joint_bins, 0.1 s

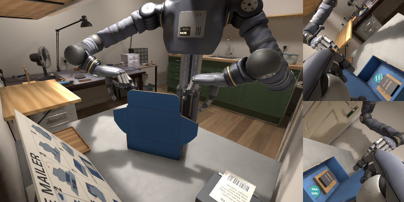R joints 41 58 -51 94 124 -77 -96, 432 -210 234, 1 38 -93, -38 86 34, 46, tips 15 5 125, 15 88 125, 6 43 74, -10 40 66, -22 39 60. L joints 28 27 -29 101 92 -86 -73, 430 60 234, 1 -37 -93, 37 87 -34, 34, tips 15 -13 124, 15 -81 125, 6 -43 74, -10 -40 66, -22 -39 59. Torso joints 844. Base. Camera 932 77 440, -87 -30 -39, -32 95 0

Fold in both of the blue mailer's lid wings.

131 124 128 123 127 123 125 97 128 126 128 128 130 128 128 128 128 128 128 128 128 128 127 132 126 127 122 129 125 123 89 128 128 128 128 128 128 128 128 128 128 128 128 128 128 128 128 128 128 128
